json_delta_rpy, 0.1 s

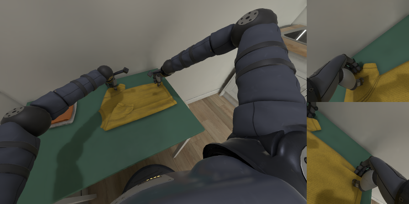R 626 -277 16, 1 0 -100, 100 1 1, 17, tips 15 30 124, 21 62 126, 4 62 126, -13 63 122, -28 65 109. L 704 0 16, 1 -1 -100, -100 -1 -1, 24, tips 15 -28 124, 21 -67 125, 4 -67 125, -12 -67 122, -28 -69 109. Base. Head -23 52. Camera 118 -29 530, 56 -24 -79, -40 -92 0

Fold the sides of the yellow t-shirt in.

{"right": {"position": {"x": -2.1, "y": 0.3, "z": 0.1}, "grip": 0.09, "index": {"index_x": 0.0, "index_y": -2.1, "index_z": -0.8}, "middle": {"middle_x": 0.0, "middle_y": -2.0, "middle_z": -1.0}, "ring": {"ring_x": 0.0, "ring_y": -1.7, "ring_z": 0.0}, "little": {"little_x": 0.9, "little_y": -2.0, "little_z": 0.0}}, "left": {"position": {"x": -1.5, "y": 0.7, "z": 0.5}, "grip": 0.17, "middle": {"middle_x": 0.1, "middle_y": 2.8, "middle_z": -0.6}, "ring": {"ring_x": 0.0, "ring_y": 1.8, "ring_z": 0.0}, "little": {"little_x": 0.0, "little_y": 1.6, "little_z": 0.0}}}
